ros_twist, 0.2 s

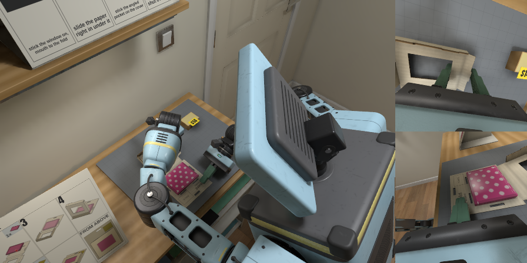R 409 -10 29, 9 86 -51, 100 -10 0, 0. L 607 -41 38, 20 -15 -97, -12 -98 13, 44. Base. Camera 90 478 990, 38 -52 -76, -79 -61 3

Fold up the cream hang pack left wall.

right_twist: {linear: {x: 0.000, y: 0.000, z: 0.000}, angular: {x: 0.00, y: 0.00, z: 0.00}}
right_gripper: {position: 0.000}
left_twist: {linear: {x: 0.001, y: 0.013, z: 0.016}, angular: {x: -0.68, y: 0.03, z: -0.14}}
left_gripper: {position: 0.038}
cmd_vel: {linear: {x: 0.000, y: 0.000}, angular: {z: 0.00}}
